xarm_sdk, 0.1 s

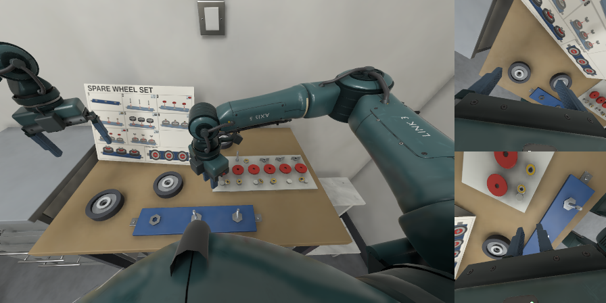R 378 -9 100, -1 2 -100, -84 -54 0, 26. L 489 331 197, 0 -1 -100, 26 -96 1, 110. Base. Head -10 45. Camera 110 -14 484, 70 -12 -70, -17 -99 0
right.set_servo_cartesian([377.6, -9.2, 100.1, -179.9, 1.0, -57.6])
right.set_gripper_position(200)
left.set_servo_cartesian([489.3, 330.7, 197.4, 179.6, 0.3, 15.3])
left.set_gripper_position(850)
base.move(0.0, 0.0, 0.0)
head.move(-9.8, 44.7)

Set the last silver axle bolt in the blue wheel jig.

right.set_servo_cartesian([423.9, -46.6, 99.1, -179.9, 0.7, -57.6])
left.set_servo_cartesian([484.4, 343.8, 191.4, 179.6, 0.3, 18.3])
base.move(-0.2, 0.0, 0.0)
